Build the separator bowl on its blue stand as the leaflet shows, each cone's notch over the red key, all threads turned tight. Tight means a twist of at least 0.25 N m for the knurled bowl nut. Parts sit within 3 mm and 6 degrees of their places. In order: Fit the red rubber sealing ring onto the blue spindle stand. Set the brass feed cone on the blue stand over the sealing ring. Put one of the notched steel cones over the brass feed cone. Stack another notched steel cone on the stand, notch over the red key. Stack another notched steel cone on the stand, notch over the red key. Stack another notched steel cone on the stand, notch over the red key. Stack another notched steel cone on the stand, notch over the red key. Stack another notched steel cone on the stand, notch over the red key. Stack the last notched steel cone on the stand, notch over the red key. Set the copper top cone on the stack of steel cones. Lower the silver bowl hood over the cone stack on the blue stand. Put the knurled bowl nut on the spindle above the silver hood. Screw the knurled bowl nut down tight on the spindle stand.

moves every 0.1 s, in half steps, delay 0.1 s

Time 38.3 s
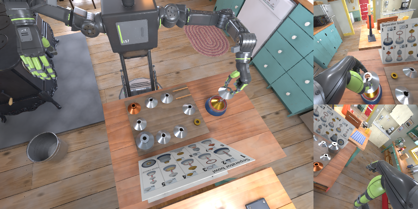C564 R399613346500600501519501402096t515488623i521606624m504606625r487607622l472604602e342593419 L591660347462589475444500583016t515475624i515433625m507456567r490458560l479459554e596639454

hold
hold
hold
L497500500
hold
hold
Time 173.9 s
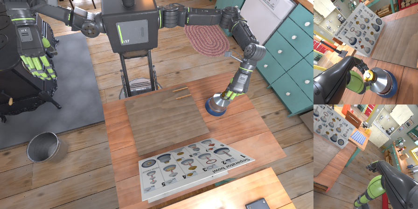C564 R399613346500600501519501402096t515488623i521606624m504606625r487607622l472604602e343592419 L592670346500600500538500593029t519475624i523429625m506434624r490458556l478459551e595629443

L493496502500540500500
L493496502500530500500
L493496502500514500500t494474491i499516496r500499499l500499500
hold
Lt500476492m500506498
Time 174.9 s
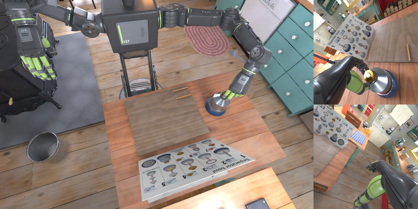C564 R399613346500600501519501402096t515488623i521606624m504606625r487607622l472604602e343592420 L591670346500600500553500585031t512476624i524428625m506434624r490457556l478458551e594628438

L492498506501416501500t502505500i500495500m501492500r500501504l500501501
L494498503499412501500t504505500i500499500m501492501l501503503
L496498502500414500500t502503500m500496501r500502507l501502506
L497498500500434500500t501501500m500499501r500501504l501502505
L499498499499468499500r500500504l500500502
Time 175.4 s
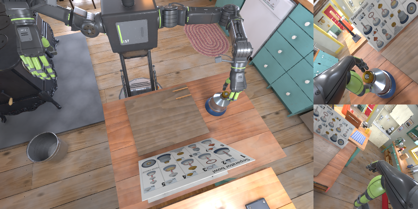C564 R398613346500600501519501402096t515488623i521606624m504606625r487607622l472604602e343592420 L590669346500600500481500598043t515482624i524425625m506424625r490459562l478461555e595629446

Lr500500502l500500502
L499498501500500500500r500500502
Lr500500502
Lt500488501i500511500m500511500l501500502
L501498501
L504498501i500505500m500506500
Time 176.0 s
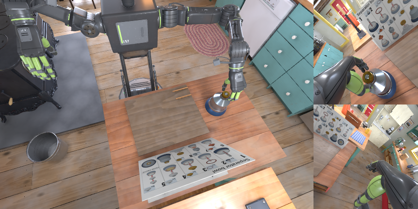C564 R398613346500600501519501402096t515488623i521606624m504606625r487607622l472604602e343592419 L590669346500600500472500596038t515480624i524428625m506427626r490459566l478461559e595629446

Lt501493498i499502499m500503498
L501500501500502500500t501482495i498508498m500508497r500500498l500500498
Lt502473491i498513496m499513495r500500497
L501498501500510500500t502470490i498515496m499515495r500500497l501500497
L501498501500524500500r500500497
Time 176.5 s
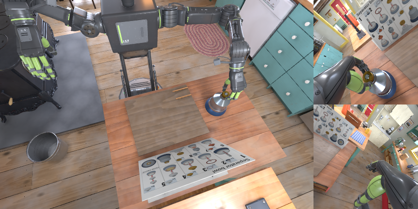C564 R398613346500600501519501402096t515488623i521606624m504606625r487607622l472604602e343592419 L591669346500600500474500596030t515477625i524432625m506432626r490459564l479461558e595629446

L503498500500534500500r500500497l501499498
L500498500500538500500t500471490r500500497l500500498
L500498500499540499500t497471490m500512495r500500497l500500498
L500498500499540499500e498492496
L497496500500540500500t491472490r500499497l500499498
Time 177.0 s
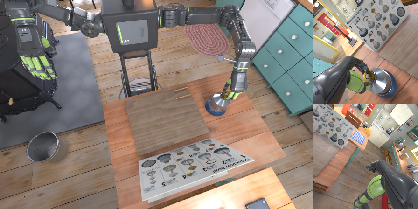C564 R399613346500600501519501402096t515488623i521606624m504606625r487607622l472604602e343592419 L591669346500600500503500600028t522476624i523431626m505434625r490459560l479460554e595629446

L497496500500542500500
L501496501500542500500t487472490i499516495l500499498
L501496501499542499500
L504496501499542499500t485473490i498514496r500499499l500499499
L507496501500542500500t483473490i498512496m502512495
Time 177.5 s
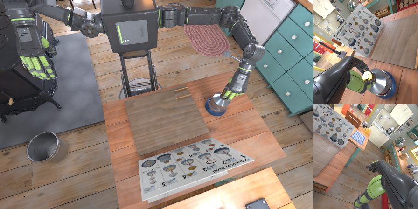C564 R398613346500600501519501402096t515488623i521606624m504606625r487607622l472604602e343592420 L590669346500600500539500592026t525474624i524434625m504433625r490459557l478459552e595628442

L506496500500532500500
L506496500499518499500
L508496497499506499500
hold
Lt484473490i499510497r499499499
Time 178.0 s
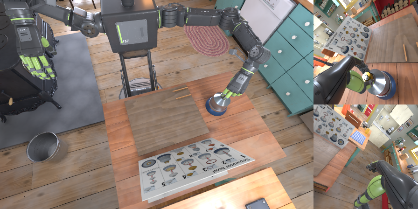C564 R398613346500600501519501402096t515488623i521606624m504606625r487607622l472604602e343592419 L590669347500600500559500581026t523474624i524435624m507432625r490458556l478458551e594628438

hold
L505496494499498499500t491485496i499505499m500507498
L505498494499494499500t500498500i499500500m500501500r501501500
L507498496500476500500t501502500i500497500m500498500
L506498497500444500500t500503500i500495500m500496500
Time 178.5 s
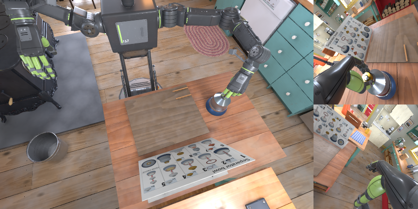C564 R398613346500600501519501402096t515488623i521606624m504606625r487607622l472604602e343592419 L590669347500600500557500582027t523476625i524435625m507432625r490457556l478458551e594628439

L503500500500420500500t497505499i500492500m500493499r500501502l500501501
L499498501500414500500t493505500i500492501m500494500r500501506l501502503
L496498502500416500500t492503500i500495501m500497500l501502505
L496496502500424500500t495501500e499488504
L499496501499452501500r499500502
